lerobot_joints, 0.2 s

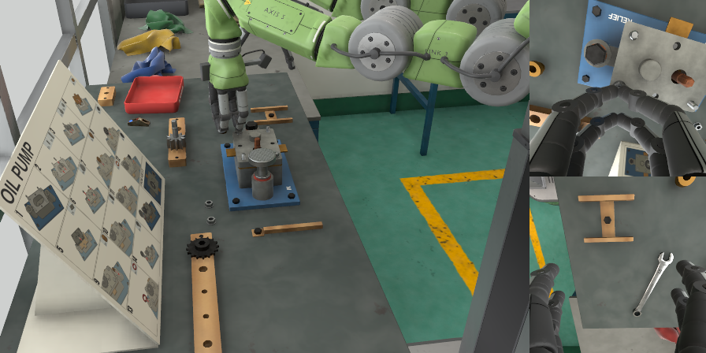R joints 33 -13 92 32 123 144 90, 445 -432 111, 0 0 -100, 100 1 0, 126, tips 18 -74 147, 18 74 146, -18 74 147, -18 -75 147. L joints -38 36 42 25 46 -128 7, 540 -159 94, 0 -1 -100, -24 97 -1, 0, tips 19 7 146, 18 -7 146, -18 -5 146, -18 5 146. Torso joints 824. Base. Camera 584 834 606, -10 -84 -54, -99 12 -2
{"right_j1.pos": 32.7, "right_j2.pos": -13.5, "right_j3.pos": 92.1, "right_j4.pos": 32.2, "right_j5.pos": 122.9, "right_j6.pos": 144.0, "right_j7.pos": 89.7, "right_grip.pos": 100, "right_thumb_x.pos": 18.4, "right_thumb_y.pos": -74.1, "right_thumb_z.pos": 146.8, "right_index_x.pos": 18.4, "right_index_y.pos": 73.9, "right_index_z.pos": 146.5, "right_middle_x.pos": -18.4, "right_middle_y.pos": 73.6, "right_middle_z.pos": 146.6, "right_ring_x.pos": -18.4, "right_ring_y.pos": -74.5, "right_ring_z.pos": 146.8, "left_j1.pos": -37.7, "left_j2.pos": 36.0, "left_j3.pos": 41.7, "left_j4.pos": 25.3, "left_j5.pos": 46.3, "left_j6.pos": -128.4, "left_j7.pos": 7.5, "left_grip.pos": 0, "left_thumb_x.pos": 18.6, "left_thumb_y.pos": 6.6, "left_thumb_z.pos": 146.0, "left_index_x.pos": 18.4, "left_index_y.pos": -6.7, "left_index_z.pos": 146.3, "left_middle_x.pos": -18.4, "left_middle_y.pos": -4.8, "left_middle_z.pos": 146.0, "left_ring_x.pos": -18.4, "left_ring_y.pos": 4.8, "left_ring_z.pos": 145.7, "t1.pos": 823.9, "forward.pos": 0.0, "left.pos": 0.0, "turn_left.pos": 0.0}

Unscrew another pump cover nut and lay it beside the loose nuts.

{"right_j1.pos": 32.8, "right_j2.pos": -13.6, "right_j3.pos": 92.2, "right_j4.pos": 32.3, "right_j5.pos": 122.9, "right_j6.pos": 144.0, "right_j7.pos": 89.6, "right_grip.pos": 100, "right_thumb_x.pos": 18.4, "right_thumb_y.pos": -74.3, "right_thumb_z.pos": 146.0, "right_index_x.pos": 18.4, "right_index_y.pos": 73.5, "right_index_z.pos": 146.7, "right_middle_x.pos": -18.4, "right_middle_y.pos": 74.5, "right_middle_z.pos": 146.9, "right_ring_x.pos": -18.4, "right_ring_y.pos": -74.4, "right_ring_z.pos": 146.9, "left_j1.pos": -37.6, "left_j2.pos": 32.6, "left_j3.pos": 49.1, "left_j4.pos": 19.7, "left_j5.pos": 44.8, "left_j6.pos": -126.6, "left_j7.pos": 36.6, "left_grip.pos": 0, "left_thumb_x.pos": 18.5, "left_thumb_y.pos": -13.8, "left_thumb_z.pos": 133.7, "left_index_x.pos": 18.4, "left_index_y.pos": 24.3, "left_index_z.pos": 125.9, "left_middle_x.pos": -18.4, "left_middle_y.pos": 25.7, "left_middle_z.pos": 125.4, "left_ring_x.pos": -18.4, "left_ring_y.pos": -24.7, "left_ring_z.pos": 126.1, "t1.pos": 823.8, "forward.pos": 0.0, "left.pos": 0.1, "turn_left.pos": 0.0}
